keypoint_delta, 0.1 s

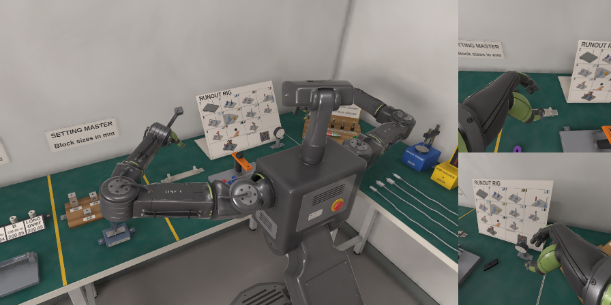R 352 704 1341, -55 76 -35, -54 -1 84, 40, tips 15 20 125, 24 75 126, 6 75 126, -10 40 66, -21 39 60. L -186 678 1047, 46 77 46, 70 1 -72, 43, tips 15 -18 124, 24 -75 125, 6 -76 125, -10 -40 66, -21 -39 59. Base. Camera 882, 1 57 82, 100 -2 0

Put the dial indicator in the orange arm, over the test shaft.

R493504501497500504502500496t500500500i500500499m500500500r499500500l500500499 L500500500504500497497500503t501500500i500499500m499500500r500500500l500500500 B500500500
